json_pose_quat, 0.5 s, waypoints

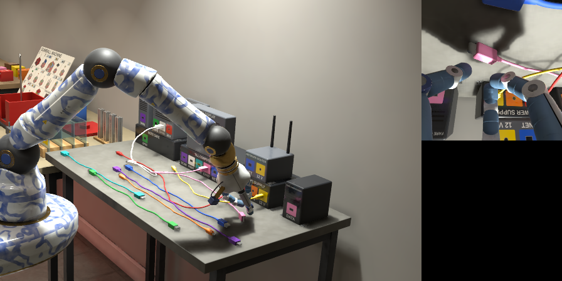R 579 -312 45, 56 13 -82, 20 94 29, 17, tips 0 -35 146, 6 3 145, -7 3 146. Base. Camera -424 -1419 653, 59 75 -28, 80 -60 6
{"arm": {"position": [0.579, -0.312, 0.045], "rotation": [0.278, 0.139, 0.944, 0.110], "gripper": 0.017, "thumb": [0.000, -0.035, 0.146], "index": [0.006, 0.003, 0.145], "middle": [-0.007, 0.003, 0.146]}, "base": [0.000, 0.000, 0.000]}

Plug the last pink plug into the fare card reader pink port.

{"arm": {"position": [0.581, -0.315, 0.040], "rotation": [0.264, 0.376, 0.888, -0.034], "gripper": 0.013, "thumb": [0.000, -0.036, 0.146], "index": [0.004, 0.002, 0.144], "middle": [-0.004, 0.002, 0.144]}}
